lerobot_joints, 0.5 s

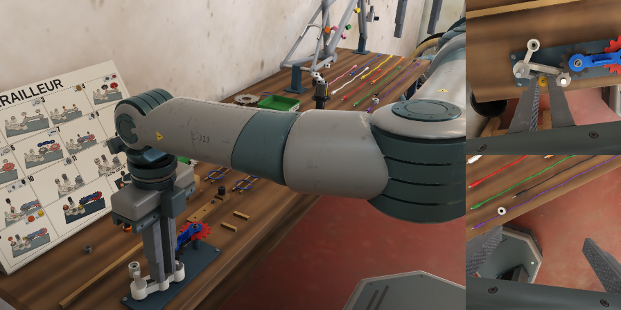R joints 122 94 -91 130 -71 114 -106, 327 -500 1009, 0 0 -100, -56 -83 0, 128. L joints 78 96 -83 98 90 -85 3, 396 688 837, 0 0 -100, 0 -100 0, 15. Torso joints 605. Base. Camera 2 1075 1323, 49 -74 -46, -83 -56 0
{"right_j1.pos": 121.5, "right_j2.pos": 94.3, "right_j3.pos": -91.3, "right_j4.pos": 129.7, "right_j5.pos": -71.5, "right_j6.pos": 114.1, "right_j7.pos": -106.2, "right_grip.pos": 100, "left_j1.pos": 78.1, "left_j2.pos": 96.1, "left_j3.pos": -83.2, "left_j4.pos": 98.4, "left_j5.pos": 90.4, "left_j6.pos": -84.7, "left_j7.pos": 2.5, "left_grip.pos": 12, "t1.pos": 605.4, "forward.pos": 0.0, "left.pos": 0.0, "turn_left.pos": 0.0}

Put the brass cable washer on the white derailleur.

{"right_j1.pos": 121.5, "right_j2.pos": 94.3, "right_j3.pos": -91.2, "right_j4.pos": 129.7, "right_j5.pos": -71.5, "right_j6.pos": 114.1, "right_j7.pos": -106.1, "right_grip.pos": 100, "left_j1.pos": 77.5, "left_j2.pos": 96.0, "left_j3.pos": -83.9, "left_j4.pos": 98.2, "left_j5.pos": 90.3, "left_j6.pos": -83.6, "left_j7.pos": 2.5, "left_grip.pos": 10, "t1.pos": 605.4, "forward.pos": 0.0, "left.pos": 0.1, "turn_left.pos": 0.0}
